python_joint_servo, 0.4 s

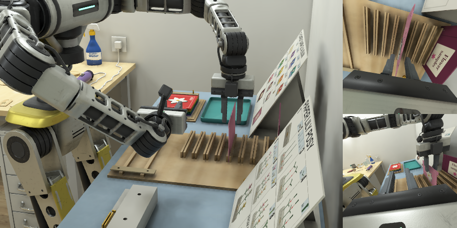R joints 83 45 -123 90 19 62 -135, 391 -63 185, -20 98 0, 98 20 0, 28. L joints 87 22 -103 79 -90 76 -21, 500 91 110, 0 0 -100, 98 20 0, 28. Torso joints 460. Base. Camera 853 -1041 585, -40 84 -36, 91 42 -1
right.servo_j([1.444, 0.789, -2.153, 1.568, 0.324, 1.077, -2.348])
right.gripper.move(0.028)
left.servo_j([1.525, 0.384, -1.793, 1.380, -1.565, 1.331, -0.371])
left.gripper.move(0.028)
torso.move(0.460)
base.move(0.000, 0.000, 0.000)

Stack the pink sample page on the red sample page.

left.servo_j([1.528, 0.385, -1.792, 1.381, -1.565, 1.332, -0.363])
left.gripper.move(0.000)
